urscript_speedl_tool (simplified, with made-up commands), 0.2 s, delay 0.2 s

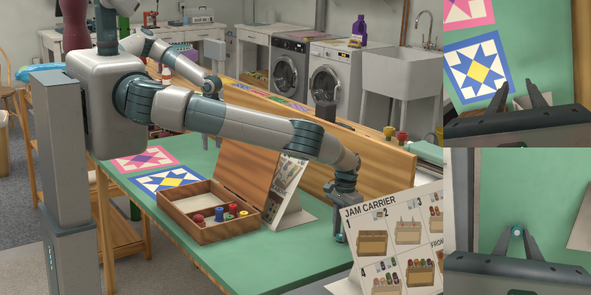R 392 891 1622, 0 100 0, -51 0 86, 34. L -44 771 2174, 0 100 0, 89 0 45, 48. Base. Camera 913, 0 34 94, 100 0 0

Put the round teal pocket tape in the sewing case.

right: speedl(in_tool([0.089, 0.052, -0.166, 0.02, 0.02, 0.06]), a=5)
right: rq_move(198)
left: speedl(in_tool([0.000, 0.000, 0.000, 0.00, 0.00, 0.00]), a=5)
left: rq_move(160)
set_base([0.000, 0.000, 0.00])
